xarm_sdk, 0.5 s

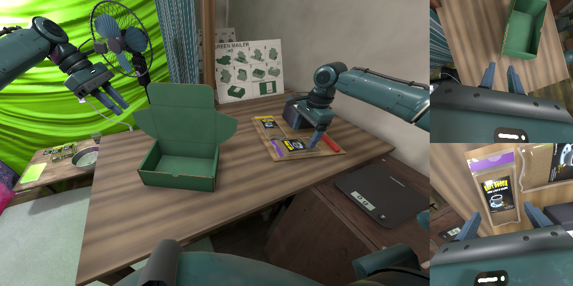R 475 -440 71, -1 0 -100, 100 -9 -1, 92. L 602 142 192, -18 -49 -85, -94 35 -1, 26. Base. Head -14 41. Camera 111 -21 436, 73 -19 -66, -25 -97 0
right.set_servo_cartesian([474.8, -440.1, 71.1, -179.5, 0.1, 84.8])
right.set_gripper_position(708)
left.set_servo_cartesian([602.3, 141.8, 192.2, -179.7, -31.5, -110.8])
left.set_gripper_position(202)
base.move(0.0, 0.0, 0.0)
head.move(-14.4, 41.3)

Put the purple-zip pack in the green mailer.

right.set_servo_cartesian([474.5, -440.0, 21.7, -179.6, 0.1, 84.8])
left.set_servo_cartesian([602.3, 142.0, 192.2, -179.7, -31.5, -110.8])
base.move(0.0, -0.1, 0.0)
